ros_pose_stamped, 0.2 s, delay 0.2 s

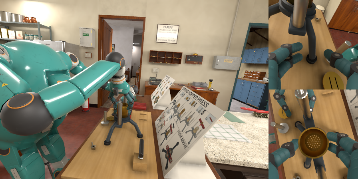R 465 -23 177, 9 46 -89, 98 -18 0, 48, tips 0 -33 145, 12 32 146, -12 32 146. L 433 89 80, -23 -86 -45, -96 12 25, 39, tips 0 29 145, 12 -28 146, -12 -28 146. Base. Camera 563 -615 395, -8 97 -22, 99 9 7
right_pose: {position: {x: 0.4646, y: -0.0226, z: 0.1773}, orientation: {x: -0.745, y: -0.623, z: -0.184, w: 0.151}}
right_gripper: {position: 0.0481}
right_thumb: {thumb_x: 0.0000, thumb_y: -0.0330, thumb_z: 0.1451}
right_index: {index_x: 0.0115, index_y: 0.0319, index_z: 0.1461}
right_middle: {middle_x: -0.0115, middle_y: 0.0325, middle_z: 0.1462}
left_pose: {position: {x: 0.4329, y: 0.0893, z: 0.0803}, orientation: {x: 0.610, y: -0.594, z: 0.258, w: 0.457}}
left_gripper: {position: 0.0393}
left_thumb: {thumb_x: 0.0000, thumb_y: 0.0286, thumb_z: 0.1449}
left_index: {index_x: 0.0115, index_y: -0.0277, index_z: 0.1464}
left_middle: {middle_x: -0.0115, middle_y: -0.0278, middle_z: 0.1464}
base: {forward: 0.0000, left: 0.0000, turn_left: 0.000}

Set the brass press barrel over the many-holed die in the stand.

right_pose: {position: {x: 0.4651, y: -0.0217, z: 0.1768}, orientation: {x: -0.540, y: -0.832, z: -0.115, w: 0.051}}
right_gripper: {position: 0.0568}
right_thumb: {thumb_x: 0.0000, thumb_y: -0.0382, thumb_z: 0.1453}
right_index: {index_x: 0.0115, index_y: 0.0367, index_z: 0.1468}
right_middle: {middle_x: -0.0115, middle_y: 0.0376, middle_z: 0.1468}
left_pose: {position: {x: 0.4267, y: 0.0621, z: 0.0632}, orientation: {x: 0.612, y: -0.591, z: 0.260, w: 0.456}}
left_gripper: {position: 0.0259}
left_thumb: {thumb_x: 0.0000, thumb_y: 0.0210, thumb_z: 0.1455}
left_index: {index_x: 0.0115, index_y: -0.0196, index_z: 0.1470}
left_middle: {middle_x: -0.0115, middle_y: -0.0198, middle_z: 0.1470}
base: {forward: -0.0001, left: 0.0001, turn_left: 0.000}
